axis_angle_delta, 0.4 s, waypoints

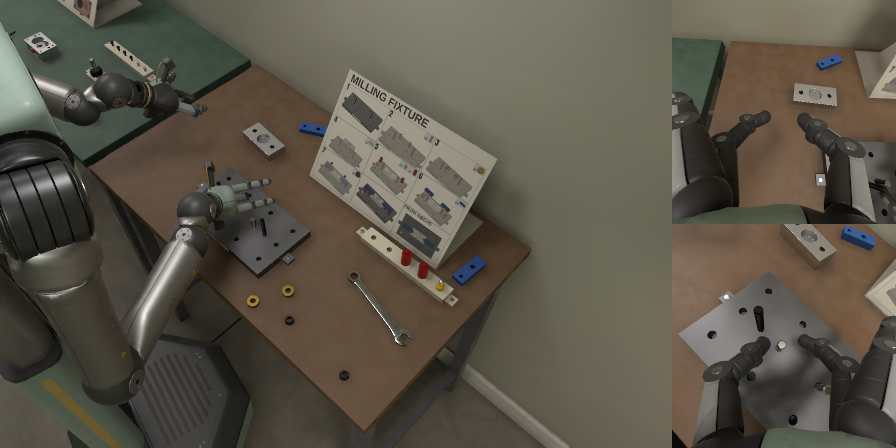R 408 55 65, 48 53 -70, 85 -49 21, 32, tips 0 -25 145, 23 102 130, 0 24 147, -23 102 130. L 450 288 174, 76 14 -64, 18 -98 -1, 30, tips 0 25 145, 23 -100 131, 0 -23 147, -23 -100 131. Base. Camera 138 -819 1158, 33 49 -81, 83 -55 0

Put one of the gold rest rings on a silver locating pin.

right position: 0.1 -4.0 4.4; rotation: -0.09 0.31 -0.95 17.9; gripper: 3.7; thumb: 0.0 -0.3 0.0; index: 0.0 0.1 0.0; middle: 0.0 0.2 0.0; ring: 0.0 0.1 0.0
left position: 0.0 0.0 0.0; gripper: 3.0; thumb: 0.0 0.0 0.0; index: 0.0 -0.3 -0.3; middle: 0.0 0.0 -0.1; ring: 0.0 -0.3 -0.3
base: 0.0 0.0 0.0
